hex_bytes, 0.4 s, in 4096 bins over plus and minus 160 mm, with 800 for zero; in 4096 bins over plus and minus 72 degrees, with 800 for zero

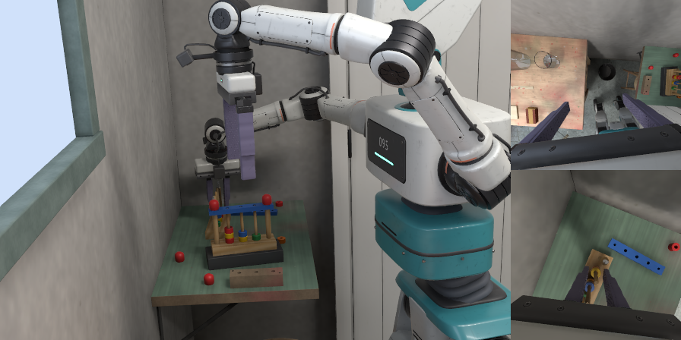R -152 697 1960, -4 98 17, 98 0 21, 35. L -46 335 1186, 0 100 0, -21 0 98, 128. Base. Camera 750, -2 28 96, 100 6 0

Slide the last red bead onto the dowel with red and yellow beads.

82580072A800800800AF6800800800800800800000800800800
